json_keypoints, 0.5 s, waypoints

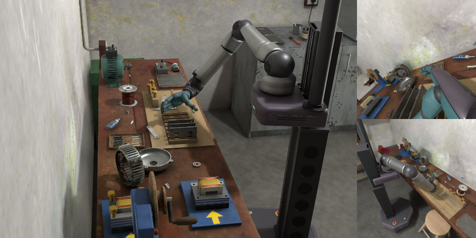R 455 -110 125, -20 94 -27, 97 24 11, 96, tips 13 -27 114, 21 121 114, 4 122 116, -13 122 112, -29 118 91. Base. Camera 387 1650 994, 4 -89 -46, -100 -5 2
{"arm": {"points": [478.7, -223.1, 157.1, 398.7, -123.6, 118.8, 510.7, -96.3, 131.4], "thumb": [13.3, -26.8, 114.0], "index": [20.7, 120.9, 114.2], "middle": [3.8, 121.7, 115.7], "ring": [-12.7, 122.4, 111.9], "little": [-28.9, 118.3, 90.9]}, "base": [0.0, 0.0, 0.000]}

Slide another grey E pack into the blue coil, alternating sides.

{"arm": {"points": [475.2, -224.5, 144.9, 397.4, -121.4, 112.0, 510.2, -97.6, 124.3], "thumb": [15.0, -26.1, 114.3], "index": [20.7, 121.1, 114.1], "middle": [3.8, 122.1, 115.5], "ring": [-12.7, 122.4, 112.0]}, "base": [0.1, -0.1, 0.000]}
